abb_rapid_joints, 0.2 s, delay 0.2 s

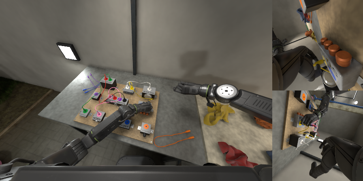R joints 64 86 -82 120 134 -16 -130, 492 -260 220, 86 13 -50, -15 99 0, 31, tips 13 9 91, 13 70 92, 5 36 62, -8 34 55, -18 32 50. L joints 16 17 -50 99 -135 27 84, 478 -86 56, 85 -33 -42, 35 94 -1, 0, tips 13 -31 89, 15 -48 91, 6 -38 52, -9 -36 47, -18 -35 43. Torso joints 821. Base. Head 0 50. Camera 128 -2 621, 64 0 -77, 0 -100 0
T_ROB_R: MoveAbsJ [63.8,86.2,-81.7,120.2,133.8,-16.2,-129.9], vmax, fine, tool0;
T_ROB_R: g_MoveTo 31.3;
T_ROB_R: Set_thumb [12.6,9.2,91.1];
T_ROB_R: Set_index [12.6,70.1,91.8];
T_ROB_R: Set_middle [5.0,36.2,61.8];
T_ROB_R: Set_ring [-8.1,33.8,55.3];
T_ROB_R: Set_little [-18.2,32.3,50.3];
T_ROB_L: MoveAbsJ [16.3,17.2,-49.5,99.3,-135.3,27.4,83.6], vmax, fine, tool0;
T_ROB_L: g_MoveTo 0.0;
T_ROB_L: Set_thumb [13.3,-30.6,89.1];
T_ROB_L: Set_index [15.4,-48.2,91.1];
T_ROB_L: Set_middle [5.6,-37.5,52.3];
T_ROB_L: Set_ring [-8.9,-36.0,47.0];
T_ROB_L: Set_little [-18.3,-34.7,42.6];
Set_torso [820.6];
Set_base [0.0,0.0,0.0];
Set_head [0.1,50.0];

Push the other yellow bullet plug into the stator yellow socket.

T_ROB_R: MoveAbsJ [64.0,86.0,-81.7,120.1,133.3,-16.3,-129.3], vmax, fine, tool0;
T_ROB_R: g_MoveTo 31.7;
T_ROB_R: Set_thumb [12.5,9.0,91.3];
T_ROB_R: Set_index [12.6,69.8,92.0];
T_ROB_R: Set_middle [5.0,36.4,61.3];
T_ROB_R: Set_ring [-8.1,33.7,55.3];
T_ROB_R: Set_little [-18.1,32.3,50.3];
T_ROB_L: MoveAbsJ [16.7,17.8,-50.3,97.8,-133.7,26.0,82.3], vmax, fine, tool0;
T_ROB_L: Set_thumb [18.5,-53.9,72.1];
T_ROB_L: Set_index [21.4,-24.9,72.0];
T_ROB_L: Set_ring [-9.1,-36.3,46.9];
T_ROB_L: Set_little [-18.0,-34.7,42.6];
Set_head [-0.1,50.1];
